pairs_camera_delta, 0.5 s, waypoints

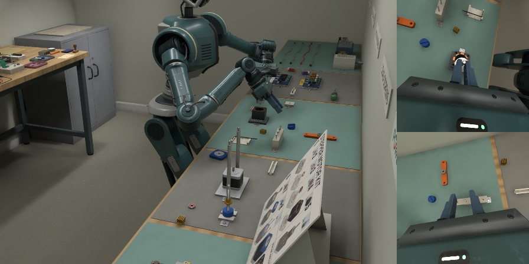R 311 -93 1647, 64 75 15, -25 39 -89, 31. L 278 -186 1888, -18 96 -23, -96 -11 27, 7. Base. Camera 714, 0 -92 -40

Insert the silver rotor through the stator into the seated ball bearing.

R: position x=+0 y=+0 z=+0 | L: position x=-5 y=+13 z=-14 rotation rx=-0.1 ry=-0.1 rz=-0.1 grip=-7 | base forward=+0 left=+0 turn_left=+0.0
